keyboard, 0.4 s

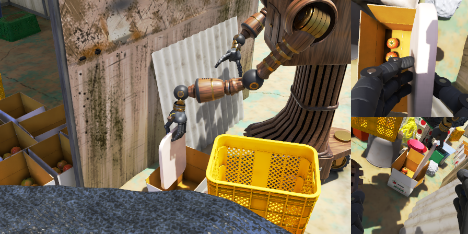R 294 957 1932, -34 40 -85, -89 -42 15, 126, tips 0 -75 145, 23 74 147, 0 74 147, -23 74 147. L -25 1108 1479, -16 95 -28, -83 2 55, 16, tips 0 32 145, 23 -2 146, 0 -2 146, -23 -2 146. Camera 1539, -1 55 83, 100 2 0

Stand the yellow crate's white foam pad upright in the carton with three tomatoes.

R> a1 f37 s1 L> f37 x15 index 0 -1 1 ring 0 1 -1
